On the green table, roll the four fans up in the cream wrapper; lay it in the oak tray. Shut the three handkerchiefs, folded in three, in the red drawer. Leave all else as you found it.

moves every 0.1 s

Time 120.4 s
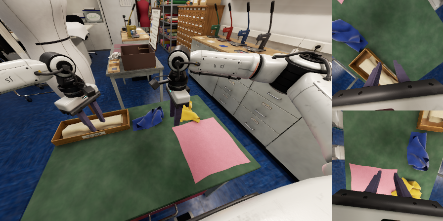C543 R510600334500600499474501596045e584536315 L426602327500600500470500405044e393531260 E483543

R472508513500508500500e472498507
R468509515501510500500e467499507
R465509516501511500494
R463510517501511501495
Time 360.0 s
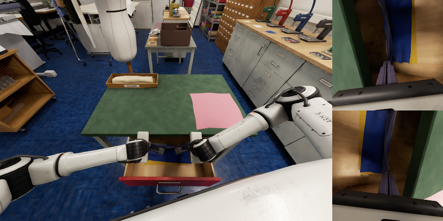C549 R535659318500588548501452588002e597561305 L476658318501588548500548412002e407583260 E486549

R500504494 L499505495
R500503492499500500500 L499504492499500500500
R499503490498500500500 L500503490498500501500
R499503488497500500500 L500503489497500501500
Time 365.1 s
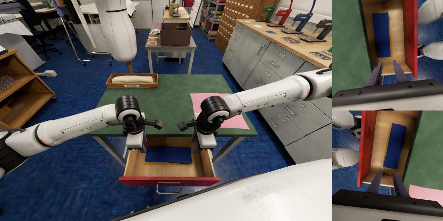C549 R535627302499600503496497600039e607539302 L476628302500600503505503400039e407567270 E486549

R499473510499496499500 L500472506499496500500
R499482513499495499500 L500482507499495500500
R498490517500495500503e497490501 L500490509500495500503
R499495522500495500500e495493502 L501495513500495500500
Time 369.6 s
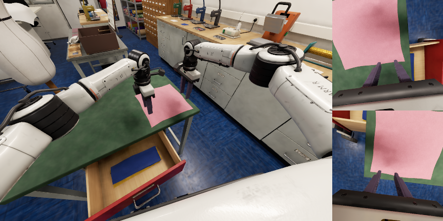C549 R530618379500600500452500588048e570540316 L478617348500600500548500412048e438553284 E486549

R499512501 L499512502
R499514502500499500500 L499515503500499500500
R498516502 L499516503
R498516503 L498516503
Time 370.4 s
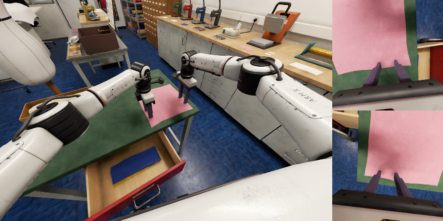C549 R528629380499600500452500587048e565547316 L477629350500600499549499413048e442557284 E486549

hold
L500501500
hold
hold
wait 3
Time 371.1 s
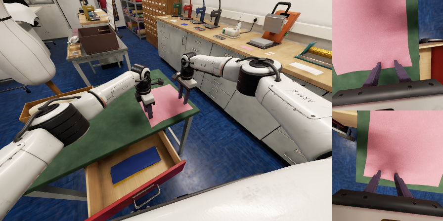C549 R528631380500600500451500587048e565547316 L476631351500600500549500413048e442558284 E486549

R499500500 L500499499
hold
L500500500
hold
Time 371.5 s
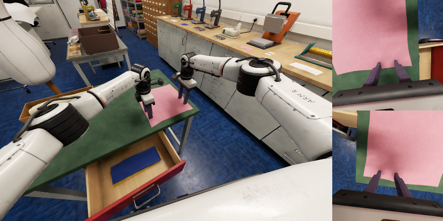C549 R528631380500600500451500587048e564547316 L476631350500600500549500413048e441558284 E486549

hold
R500501499
L500502500
R501501500 L500503500
R500502500 L500503500
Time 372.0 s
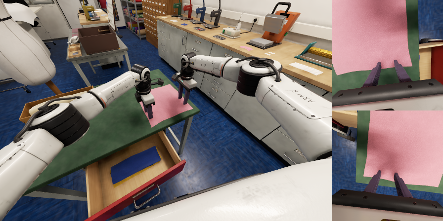C549 R528631380500600500451499587048e565547316 L476631351500600500549500413048e442558284 E486549

R500502500500500500490 L500503500500500500490
R500502500500500500490 L500503500500500500490
R500503500500500500490 L500503500500500501490
hold
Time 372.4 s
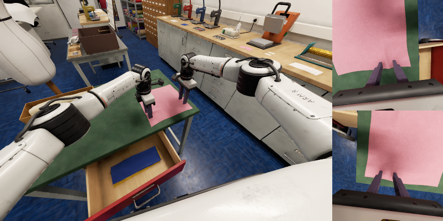C549 R528631380500600500451500587038e564547316 L476631351500600500549500413038e442558284 E486549

R500503501500500500490 L499503501500500500490
R500502501500500500490 L499503501500500500490
R500503501500500500490 L499503501500500500492
R500503501500500500493
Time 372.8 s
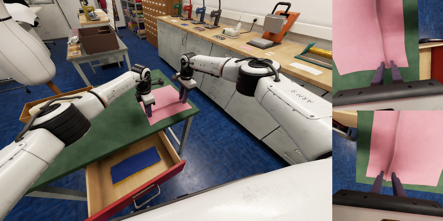C549 R528631380500600500451500587029e564547316 L476631351500600500549500413022e442558284 E486549

hold
L499502500
hold
hold
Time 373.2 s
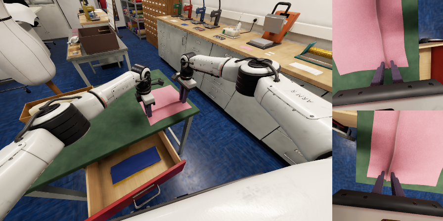C549 R528631380500600500451500587022e564547316 L476631351500600500549500413022e442558284 E486549

R500503500 L499503500500500500503
hold
R500503500500500500490 L499503500500500500490
R500503500500500500490 L499502500500500500490
R500503500500500500493 L499502500500500500490
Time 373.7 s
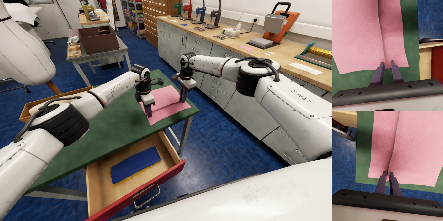C549 R528631380500600500451500587005e564547316 L476631351500600500549500413024e442558284 E486549

R500504500500500500493 L500503500500500500490
L500503500500500501490
R500503500 L499503500500500501494
L499502500500500500493
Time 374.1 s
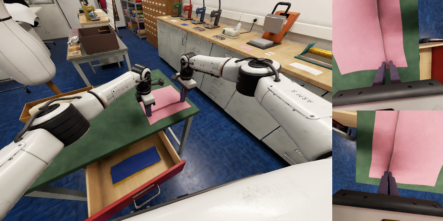C549 R528631380500600501451500587003e564547316 L476631351500600501549501413014e442558284 E486549

L500502500499500500493
R500504500 L500503500499500500493
R500503500499500500495 L500503500500500500500
L500502500
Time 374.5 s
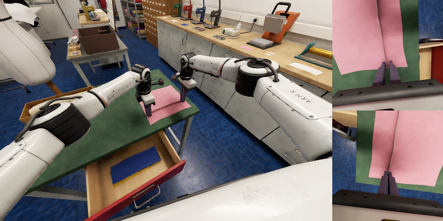C549 R528631380500600500451500587002e564547316 L476631351500600500549500413014e442558284 E486549

R500504500
hold
L499503500
R500503500 L499503500500500500495
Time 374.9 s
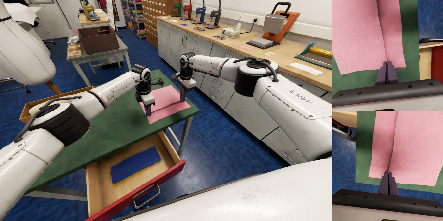C549 R528631381500600500451500587002e563548316 L476631351500600500549500413005e442558284 E486549

hold
hold
L500502500
hold
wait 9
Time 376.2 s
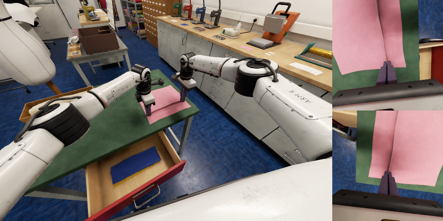C549 R528631381500600500451500587002e563548316 L476631351500600500549500413002e442558284 E486549

R501494499 L500494500
R501485499 L500484500
R501476499 L500475499
R501471499500500501500 L500472498
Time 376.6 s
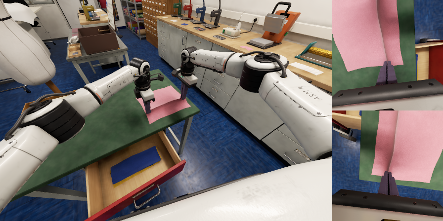C549 R528625380500600500451500587002e566544316 L476625350500600500549500413002e440555284 E486549

R502469499 L500470499
R501468499 L499468499499500500500
R502468498 L500467499
R502468498 L500468499
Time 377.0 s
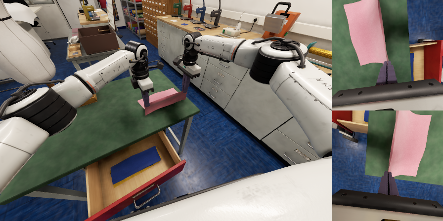C549 R529609379499600500451500587002e570537316 L477609350500600500549500413002e438549285 E486549

R502468498 L500468498
R502466497 L500466498
R502464495 L499464497500501500500
R502464495500501499500 L500464496
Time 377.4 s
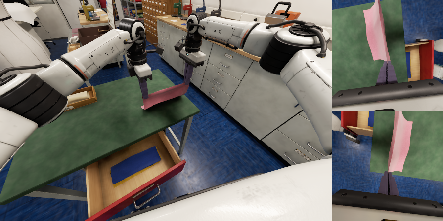C549 R530594378499600500451500587002e572529315 L477594349501600500548500412002e438541285 E486549

R502467494500502499500 L500467496499502501500
R503472492500502500500 L499473495499502501500
R504480490500503500500 L500481494500503500500
R503488486500504500500 L499487493500504500500
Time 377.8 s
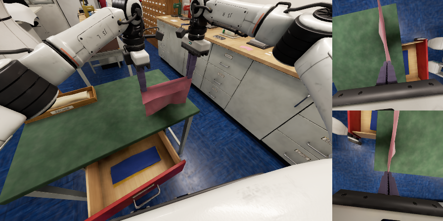C549 R531583374499600500455499589002e575523314 L477583347500600500545500411002e437535285 E486549

R503492480500506500500 L498492490499505500500
R505495473499508500500 L497494487500507500500
R505496467499509500500e528492490 L497496484500509500500e482497496
R505497463499510500500 L496497483499511501500e481491495
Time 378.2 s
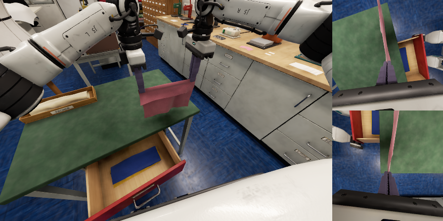C549 R532581363499600501464499593002e586520310 L476581342500600500536500407002e431534284 E486549

R505498462499511500500 L496498483499511500500e481491495
R505500463499510500500 L497499484499510500500e482492494
R504501465499509499500 L498500485499509500500e486491495
R504501467499510499500 L499501485499509500500e486491494
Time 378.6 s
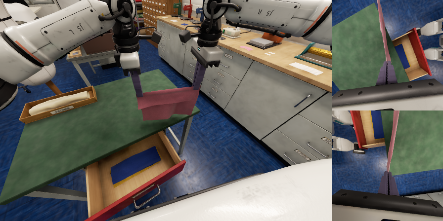C549 R534580345499600501480499598002e597519305 L475580334500600500519500402002e424530282 E486549

R503501466499510500500 L499501485500509500500e489491496
R503502466499509500500 L499501485500509501500e489494495
R502502467499508499500 L499501486500508501500
R502502470498508499500 L499501487499508500500
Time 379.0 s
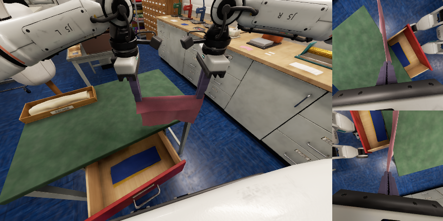C549 R535580333499600501492499600002e604518301 L475580328500600501508501400002e418527280 E486549

R502501476499507500500 L499501489499507500500
R502501482499505500500 L499501493500505500500
R501501489 L499500496
hold
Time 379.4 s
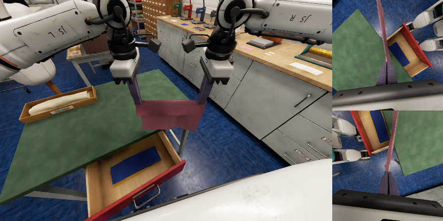C549 R535580325499600500499500600002e606518299 L475580325501600500500500400002e416528279 E486549

hold
L499501501
hold
hold
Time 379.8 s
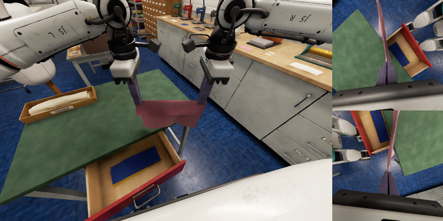C549 R535580325499600500499500600002e606518299 L475580325501600500500500400002e416528279 E486549

B500500506
B500500518
B500500532
R499501500 L497500501 B500500545
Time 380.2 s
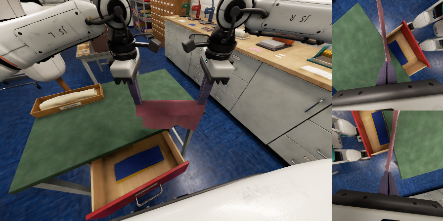C549 R535580325499600500499500600002e608518297 L475580325501600500500500400002e417528281 E486549

B500500556
B500500565
B500500570
B500500571
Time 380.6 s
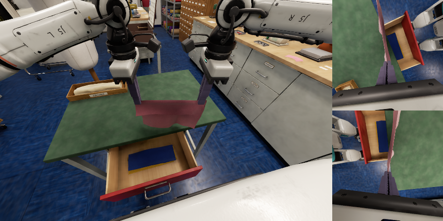C549 R535580325499600500499500600002e609518296 L475580325501600500500500400002e418528282 E486549

B500500569
B500500565
B500500557
B500500547
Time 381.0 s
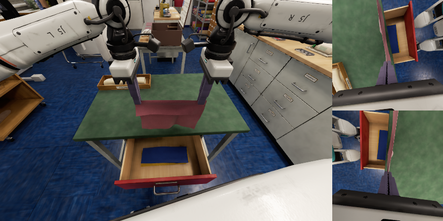C549 R535580325499600500499500600002e608518297 L475580325501600500500500400002e417528281 E486549

B500500534
B500500520
B500500507
R502501499 L500501501
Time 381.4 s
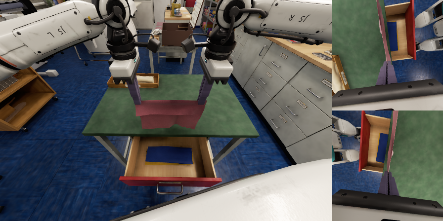C549 R535580325499600500499500600002e606518299 L475580325501600500500500400002e416528279 E486549

hold
hold
L499500501
hold
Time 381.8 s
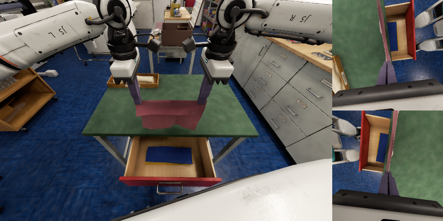C549 R535580325499600500499500600002e606518299 L475580325501600500500500400002e416528279 E486549

hold
R500500500500500500500 L500500500500500500500
hold
R500502495 L500502496
R501505489499500500500 L500504491499500501500
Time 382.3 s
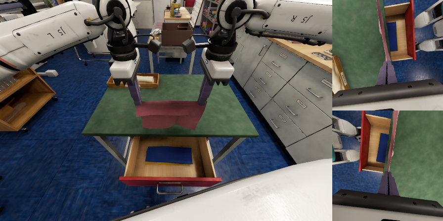C549 R535581323499600500499500600002e607519299 L475581323501600500500500400002e416528279 E486549

R501506484498501500500 L501506485498500501500e496498498
R501507481497501499500 L501507482497500500500e493494496
R502508479497500499500 L502507480497501500500e493495496
R502508477497501500500 L502508478
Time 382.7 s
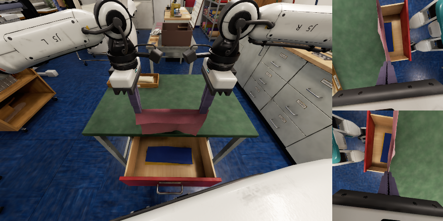C549 R536584315500600497500503600002e609520298 L476584315500600497499497400002e413527278 E486549

R501509477497501500500 L502509478498500501500
R501510478 L501510479497500500500
R500511480 L500511481
R500512483499500500500 L500512483
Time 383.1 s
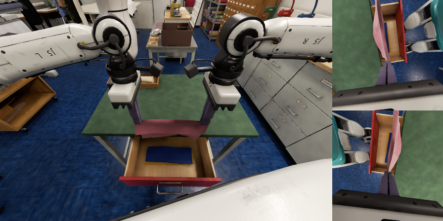C549 R536588305500600495501505600002e611521297 L476588306500600494499494400002e410529276 E486549

R500513484 L500514484
R500516484 L500516484
R500518485 L500517484
R500519485 L500519485
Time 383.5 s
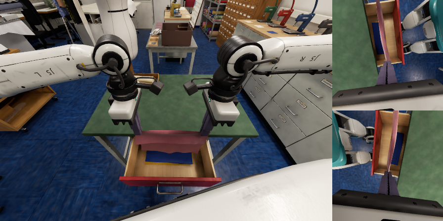C549 R536596298500600494501506600002e611524297 L477596299500600494499494400002e407532275 E486549

R500520486501500500500e499503501 L500521486500500500500
R500521488 L499520488501500500500
R499520490501500500500 L499520490
R500519492 L500519492
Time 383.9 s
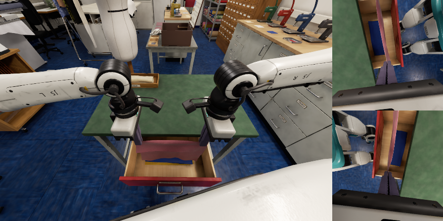C549 R536604294500600496501504600002e611526298 L476604295500600495499495400002e405537274 E486549

R500518494 L500519494501500500500
R500518495501500500500 L500518496
R500517497e498504503 L500517497501500500500e499513499
R500517498501500500500e497505503 L500517497501500500500e499515498
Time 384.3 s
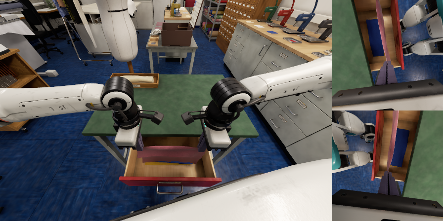C549 R536612292500600497502503600002e610529299 L476612293500600497499497400002e404541274 E486549

R500516498501500500500 L500516497
R500516497502500500500 L500516498501500500500
R500516498502500500500 L500515498502500500500
R500515499502500500500 L500515499502500500500
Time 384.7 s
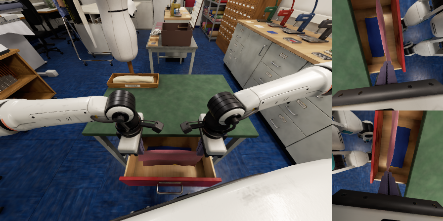C549 R536620291500600499502501600002e608533301 L476620291500600499499499400002e404546273 E486549

R500514501502500500500 L500514500502500500500
R500513502502500500500 L500513502503500500500
R500512504503500500500 L500513504503500500500
R500512506504500500500 L500512506504500500500
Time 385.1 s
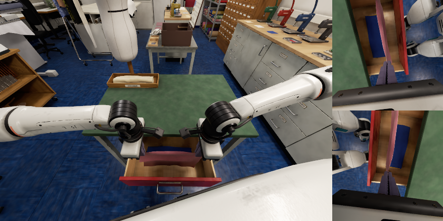C549 R536626292500600503502497600002e607536302 L476626293500600503499503400002e404549273 E486549

R501511509505500500500 L500511509505500500500
R501510512505500500500 L500510512505500500500
R500510515506500500500 L500510515506500500500
R500510517508500500500 L501510517507500500500
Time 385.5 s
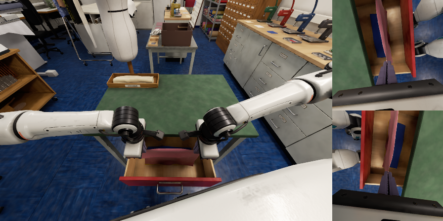C549 R536631298500599512502488599002e606539303 L476631298500599512499512401002e404552273 E486549

R501511517509500500500 L500511517509500499500
R501513516509500500500 L500513516510500499500
R500513515509500500500e493507504 L500513515509500500500e501515497
R500513514509499500500 L500513514509500500500e500522494
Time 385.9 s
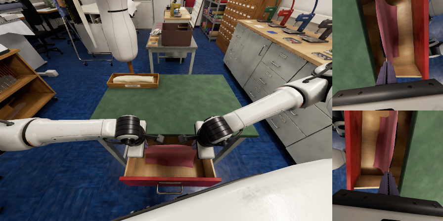C549 R536636305500597525502475597002e604542304 L477636306500597525499525403002e404556272 E486549

R500513513509499500500 L500513513509500500500e498526491
R501513511509500500500 L500513512509500500500e499526490
R501513511509501500500 L500513511509500500500e500522491
R500513511508500500500 L500513510509500500500e500519491
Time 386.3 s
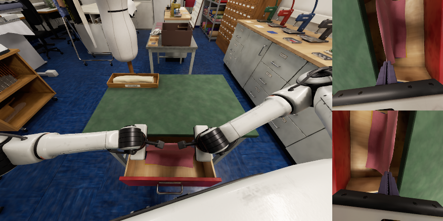C549 R537642310500593538502462593002e601547306 L477642311500593537498537407002e404567268 E486549

R500513510507500500500 L500513510508500500500e500519491
R501513510507500499500 L500513510507500499500e500517491
R501512509506500499500 L500512510506500499500e501515492
R500511509505500500500 L500512509505500500500
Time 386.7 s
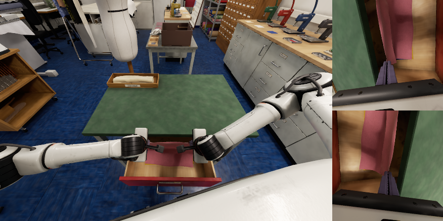C549 R537648314501589546501454589002e598552307 L477648315501589546499546411002e404574264 E486549

R500511507 L501511507
R501511506 L501510507501500500500e503510495
R500509505 L500509506e502512493
R500507505 L500508504e502511494
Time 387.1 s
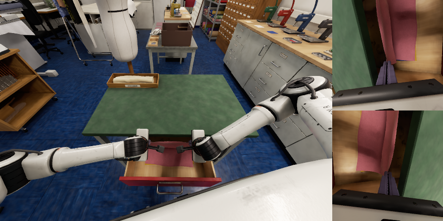C549 R537652317501588548501452588002e597555307 L477652318501588547499547412002e406579262 E486549

R500504503 L500504503
L500501501
hold
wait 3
R501501500
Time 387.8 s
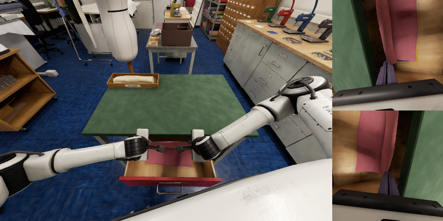C549 R537653317501588548501452588002e597555307 L477653318501588548499548412002e406580262 E486549

hold
hold
hold
R500502499 L500503499
R500505498 L500506499
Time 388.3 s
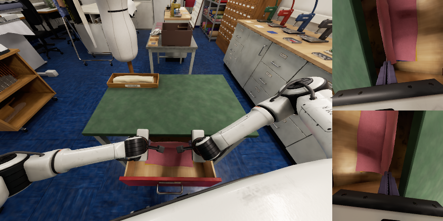C549 R537654317501588548501452588002e597555306 L477654318501588548499548412002e406580262 E486549

R500506498 L500506498
R500505497 L500505497
R500503495 L499503494
R500501492499500500500 L499502492498500500500
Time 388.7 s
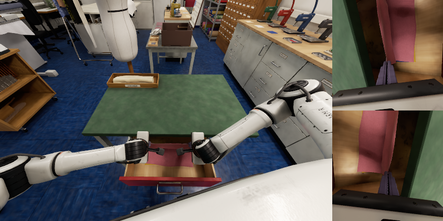C549 R537656315501588547501453588002e596557306 L477655316501588547499547412002e406581260 E486549

R500501489497500500500 L499501490497500500500
R500501487496500500500 L500501489497500500500
R500503486495500500500 L500503487495500501500
R500504486494500500500 L499504487494500501500
